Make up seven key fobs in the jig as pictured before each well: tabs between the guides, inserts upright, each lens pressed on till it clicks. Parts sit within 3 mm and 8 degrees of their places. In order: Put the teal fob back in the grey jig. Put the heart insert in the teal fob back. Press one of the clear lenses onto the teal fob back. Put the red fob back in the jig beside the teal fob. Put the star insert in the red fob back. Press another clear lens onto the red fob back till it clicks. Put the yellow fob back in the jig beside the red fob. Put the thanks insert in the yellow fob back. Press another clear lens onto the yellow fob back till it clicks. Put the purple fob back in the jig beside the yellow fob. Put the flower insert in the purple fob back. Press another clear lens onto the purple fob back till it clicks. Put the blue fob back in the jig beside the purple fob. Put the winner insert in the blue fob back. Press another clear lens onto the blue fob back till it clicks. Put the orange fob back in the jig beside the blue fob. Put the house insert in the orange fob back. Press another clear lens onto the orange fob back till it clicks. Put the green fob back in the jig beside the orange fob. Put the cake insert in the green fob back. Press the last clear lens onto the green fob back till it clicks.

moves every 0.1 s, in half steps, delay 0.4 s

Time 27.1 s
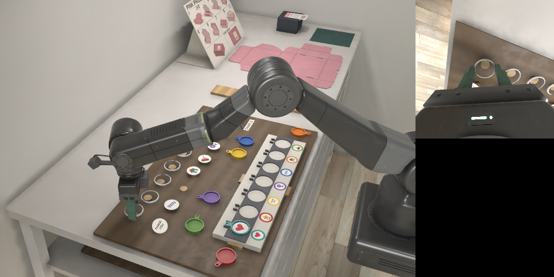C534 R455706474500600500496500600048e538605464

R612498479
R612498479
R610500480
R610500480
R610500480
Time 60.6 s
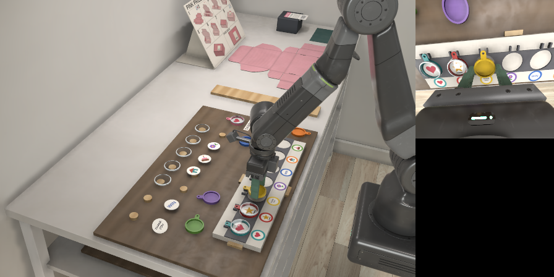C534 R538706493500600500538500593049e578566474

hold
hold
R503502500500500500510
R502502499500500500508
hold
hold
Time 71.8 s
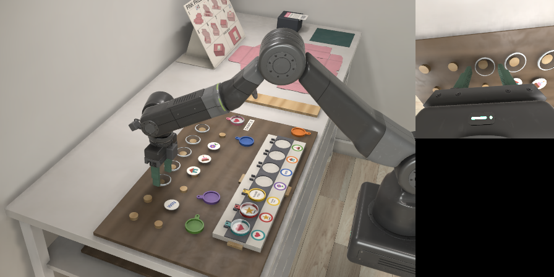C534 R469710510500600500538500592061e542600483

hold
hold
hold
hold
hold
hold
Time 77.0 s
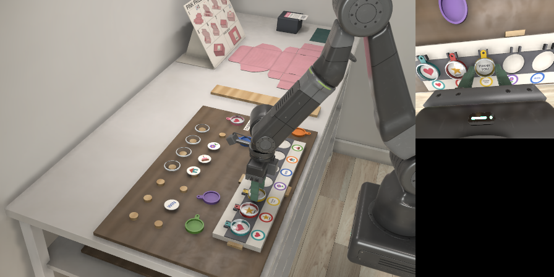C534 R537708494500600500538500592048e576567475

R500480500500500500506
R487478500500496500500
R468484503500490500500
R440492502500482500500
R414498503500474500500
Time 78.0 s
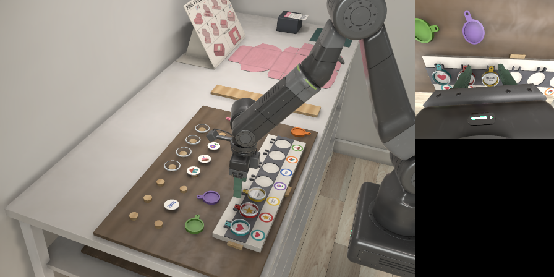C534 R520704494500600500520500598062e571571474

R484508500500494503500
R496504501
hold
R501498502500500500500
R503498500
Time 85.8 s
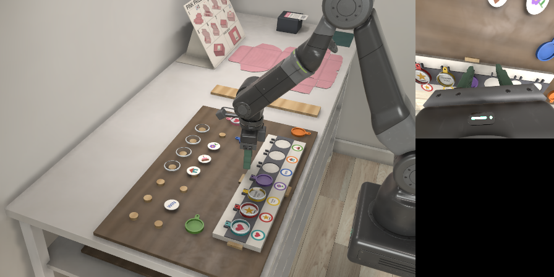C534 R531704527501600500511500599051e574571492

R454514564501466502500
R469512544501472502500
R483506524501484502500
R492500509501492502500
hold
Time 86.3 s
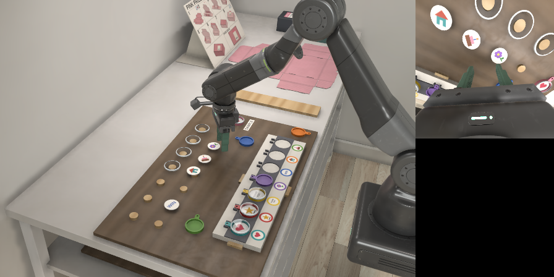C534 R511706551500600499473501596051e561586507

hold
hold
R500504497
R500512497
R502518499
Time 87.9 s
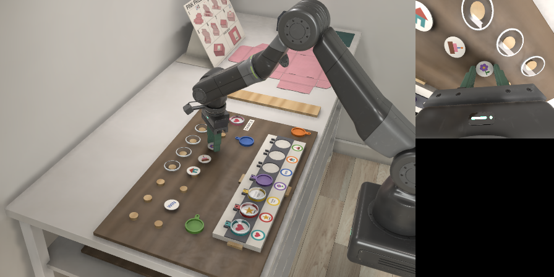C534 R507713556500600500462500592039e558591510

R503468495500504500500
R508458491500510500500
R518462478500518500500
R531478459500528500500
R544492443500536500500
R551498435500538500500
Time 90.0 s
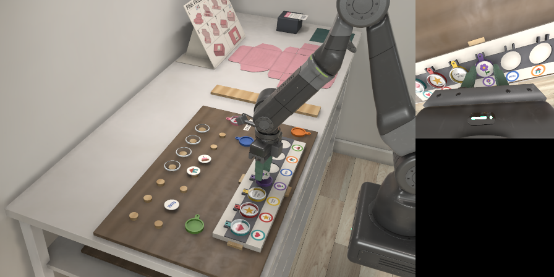C534 R544706510500600500558500581039e580566484

hold
R500498500
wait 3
R501504502
R501510502
R501512502
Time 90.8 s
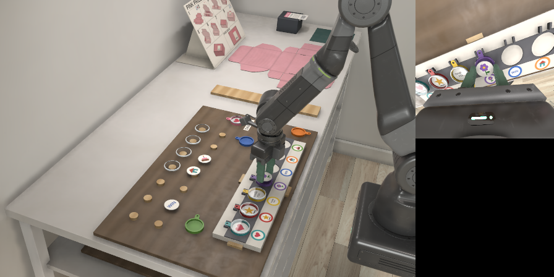C534 R544706510500600500561500579039e580566484

R500508500
hold
hold
R503500500
hold
hold
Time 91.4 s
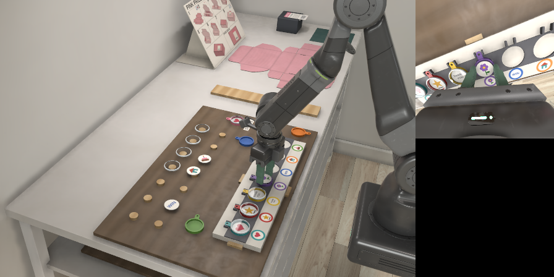C534 R544708510500600500561500579039e578567484

R502498499500500500510
R502498499500500500508
hold
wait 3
R500494500
R500484500
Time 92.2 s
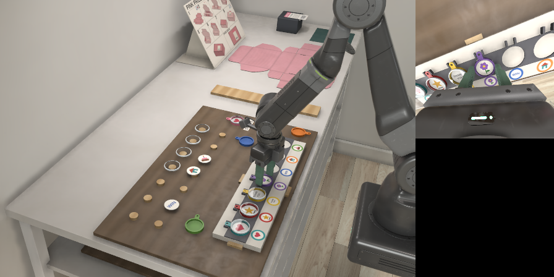C534 R544708510500600500561500579047e578567484

R494478502500500500514
R477478506
R449486513500498500500
R421494520
R405500526500496500500
R398500527500494500500
R396498528
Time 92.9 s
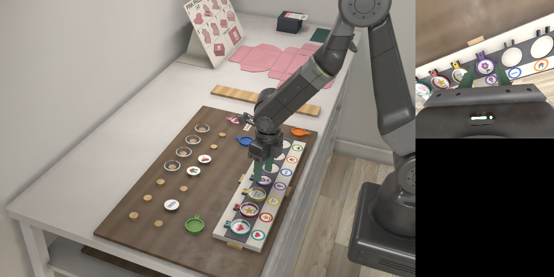C534 R540704511500600500561500579047e579567484

R396498528501496502500
R396500528500494503500
R398502527498494501500
R399506528500496500500
R401510527501496502500
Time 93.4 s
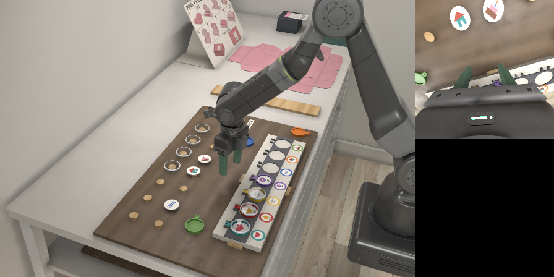C534 R513704518501600500558500581061e564577488

R411512524
R427512518
R449508513501498502500
R472504507
R490500503
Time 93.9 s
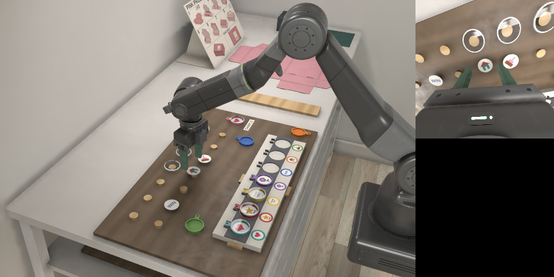C534 R485706525501600500554500584061e549592492

hold
hold
hold
R503502500
R503508500
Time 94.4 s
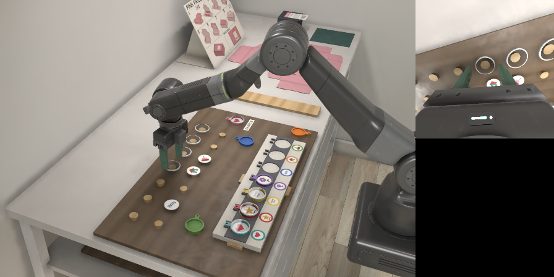C534 R475708527500600500553500585061e545598492

R501514502
R501514502
R503512500
hold
R502502499500500500477
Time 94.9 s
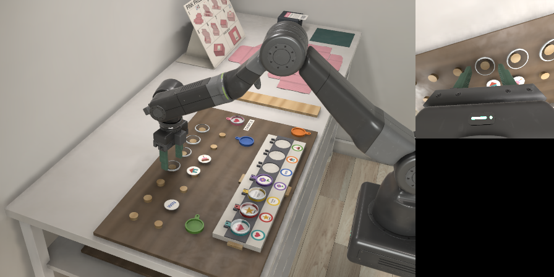C534 R475709528500600500553500585061e544599493

hold
hold
hold
hold
hold
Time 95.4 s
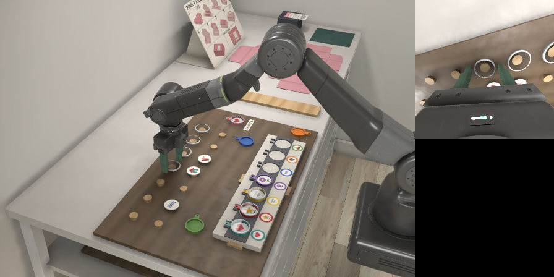C534 R475711528500600500553500585061e544600493

R503492500
R503482500
R509468498
R522458495
R547462488
R578480478
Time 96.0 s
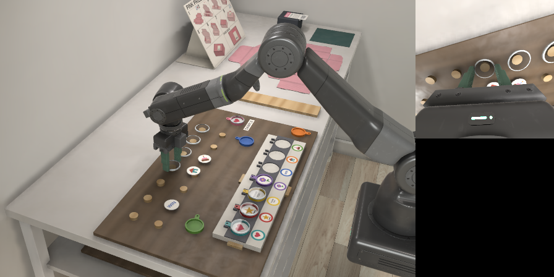C534 R475710528500600500553500585048e544599493

R599492473
R607496472
R608498471499500498500
R608500471
R608500471
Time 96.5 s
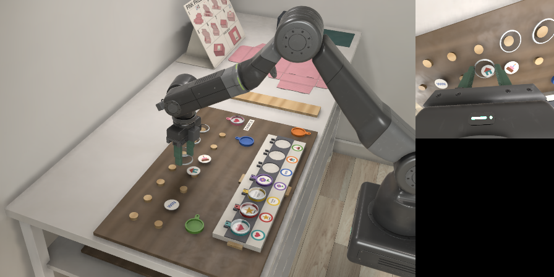C534 R491703524500600501553500585048e555586490

R608500471
R607500470
R605502471
R595506474
R579506480
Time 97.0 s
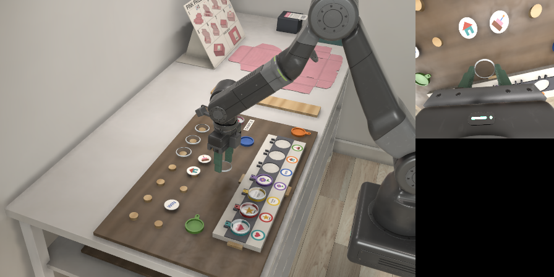C534 R517703517500600500553500585048e567575487

R555504486
R532502492
R515500496
hold
hold
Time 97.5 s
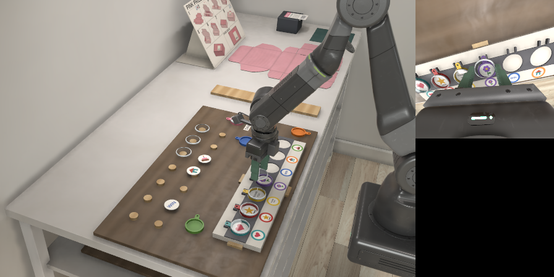C534 R542704510500600500553500585048e580566484

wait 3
R500504500
R498510501
R498512501
R500510500
R502508499
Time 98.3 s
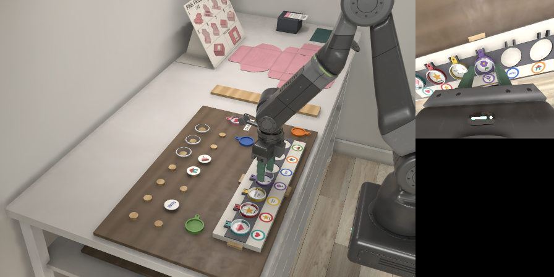C534 R544705510500600500553500585048e581566484

R502506499
R502508499
R502510499
R502514499
R502518499
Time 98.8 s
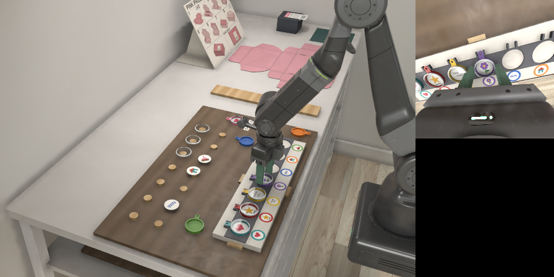C534 R544708510500600500553500585048e578567484

R502518499
hold
hold
R502508499
R502500499500500500510
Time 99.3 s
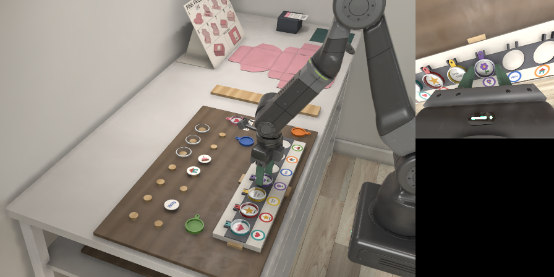C534 R544708510500600500553500585048e577567484

R502498499500500500508
hold
hold
R503498500
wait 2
R502490499
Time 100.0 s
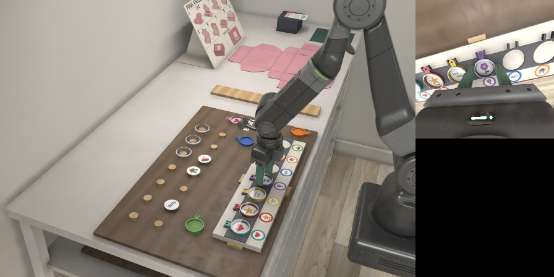C534 R544708510500600500553500585058e578567484

R501480502500500500506
R500478516
R497484534
R491492562500502500500
R488498587
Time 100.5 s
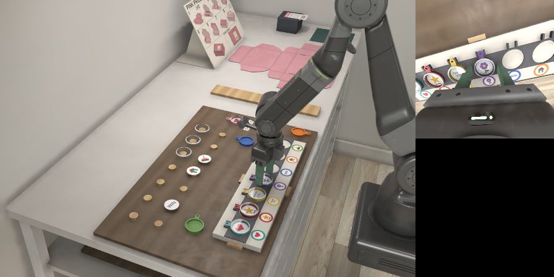C534 R544706510500600500553500585056e580566484

R487500601500504500500
R487500604
R484500604500504500500
R485500602
R487506601501504502500
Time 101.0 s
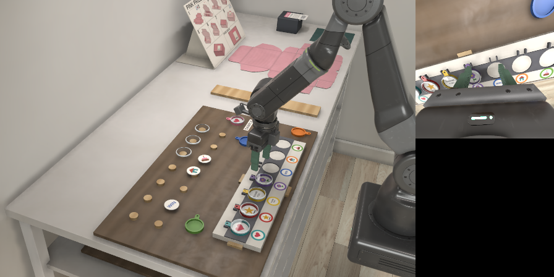C534 R541704526500600500554500584062e580567490

R488510595
R491514580
R492512560
R495508535502502499500
R498504517
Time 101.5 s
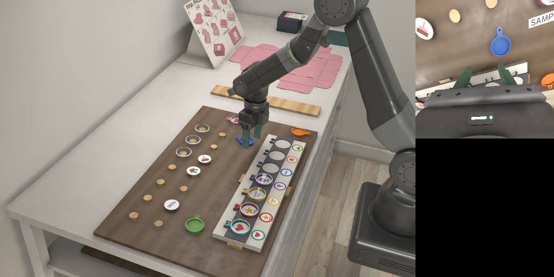C534 R536705556500600499557501582062e575577510

R498500504
hold
hold
hold
hold
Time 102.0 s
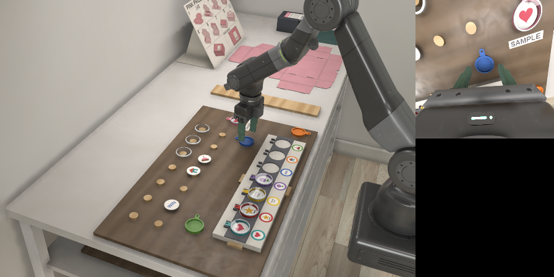C534 R535708566500600500558500581062e573581516

hold
hold
R500498497
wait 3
R503504497
R503514497
R502522499
R500524497501500502500
R500518497
R502510499
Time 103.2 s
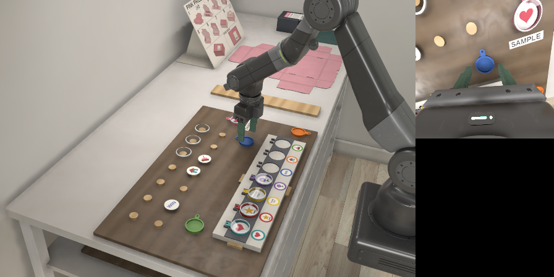C534 R535708565500600500558500581062e572582516

R502504499500500500482
R502500499
hold
hold
hold
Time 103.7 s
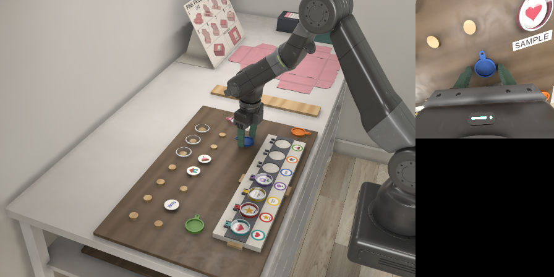C534 R535713565500600500558500581062e570584517

hold
hold
hold
R502492499
R502482499
R502468493
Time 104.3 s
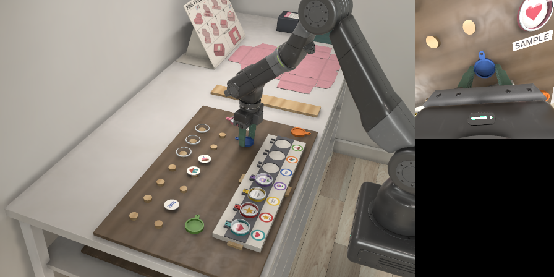C534 R535714565500600500558500581049e570584517

R505450488
R512450467500496500500
R525468439500494500500
R534486415500492500500
R537494403500490500500
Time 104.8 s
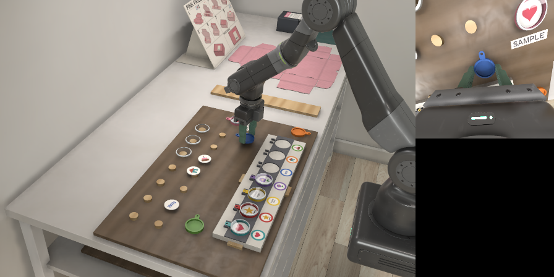C534 R535709565500600500558500581049e572582516

R537498400500488500500
R538502402500488500500
R537504413499490498500
R530506429497494500500
R521506449498496501500
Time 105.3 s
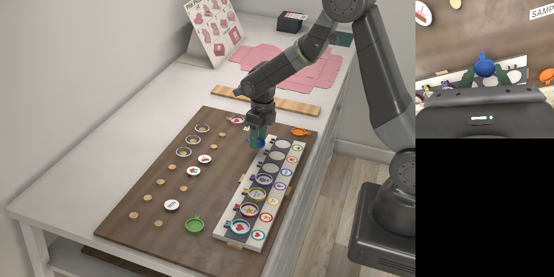C534 R543703545500600501552500585049e579571504

R511504473
R505502488
hold
hold
hold
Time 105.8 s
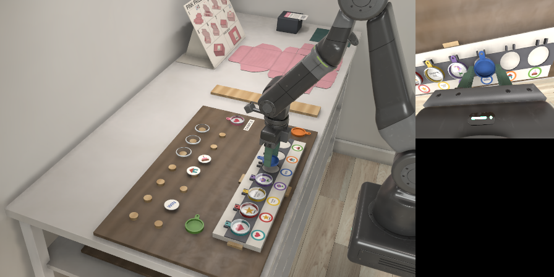C534 R551704526499600500546500589049e584566493

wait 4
R502504499
R503512500
R503518500
R500520500
R500516500
R502512499
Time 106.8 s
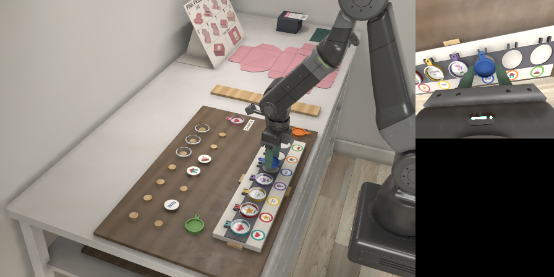C534 R551705526499600500546500589049e582566493

R502506499500500500500
hold
hold
R502502499500500500510
R502502499500500500508
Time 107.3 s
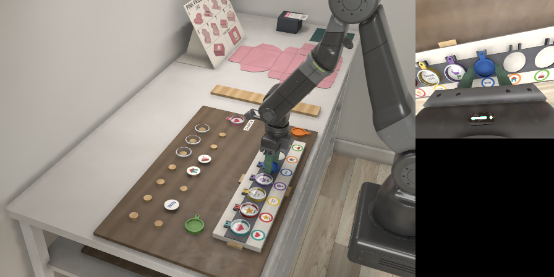C534 R551710526499600500546500589049e579568495

hold
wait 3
R502492499
R502482499
R495474497500500500494
R485472491
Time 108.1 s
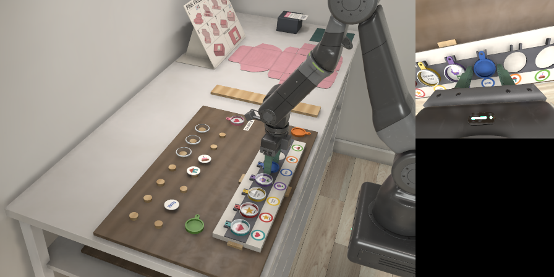C534 R551710526500600500546500589057e579569495

R462478479500502500500
R433488462
R413496450500504500500
R404500446500506500500
R404500446500508500500
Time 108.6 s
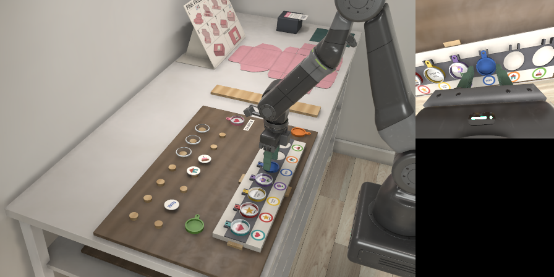C534 R548705524500600500546500589051e582566491

R404500446500508500500
R404500446498508501500
R404500446498510501500
R404500446498510501500
R404502446500508503500
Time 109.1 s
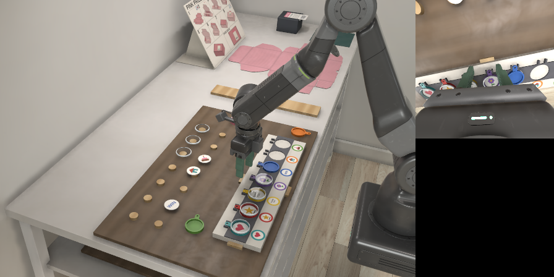C534 R524704511501600500551499586051e570571483

R404506446501506502500
R406512448500504500500
R415512453498504501500
R430510462
R452506472
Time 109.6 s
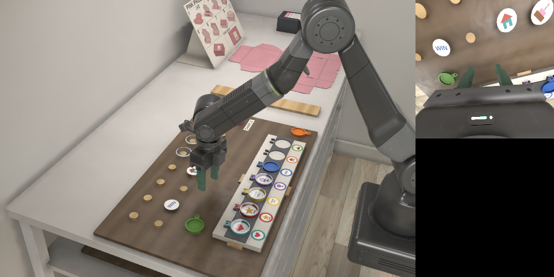C534 R500704497500600500557500582051e560578476

R473504486
R491500495
hold
hold
R501498502500502500500
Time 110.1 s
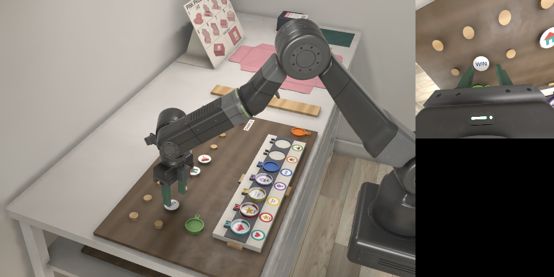C534 R479708485500600500560500580051e549590470

hold
hold
hold
R504504502
R504512502
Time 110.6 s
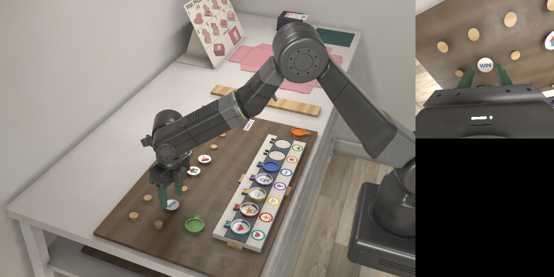C534 R478708484500600500560500580051e548591469

R503516503
R503518503
R503514500
R503508500
R503502500501500502484
hold
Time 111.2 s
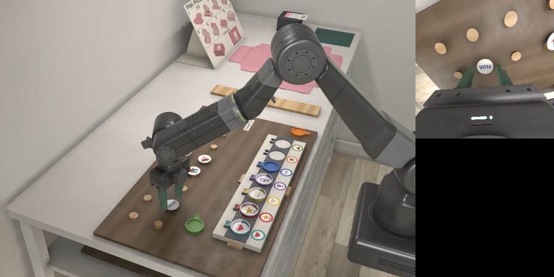C534 R478711485500600500560500580051e547592470

hold
hold
hold
hold
R501492502
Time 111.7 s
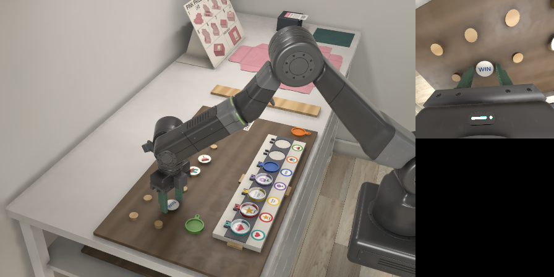C534 R478713485500600501560500580040e546593469

R501480502
R508468504
R522458511498498501500
R545464523
R570480538500496500500
R589494549500492500500
